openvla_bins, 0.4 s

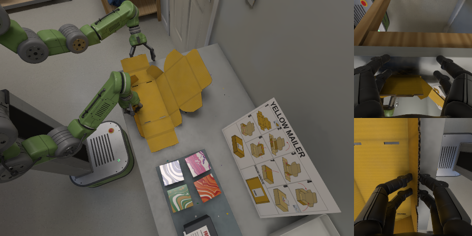R -219 -48 919, -2 33 94, -93 34 -14, 0, tips 18 -6 145, 18 6 146, -18 6 147, -18 -7 146. L -191 -330 1054, 20 83 53, 94 -32 15, 93, tips 19 55 147, 18 -54 147, -18 -55 147, -18 54 146. Base. Camera 885, 3 -37 -93

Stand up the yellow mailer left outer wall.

127 131 135 122 129 123 1 128 130 126 128 130 132 128 130 130 128 129 125 137 150 119 128 128 128 188 128 128 128 128 128 128 128 128 128 128 128 128 128 128 128
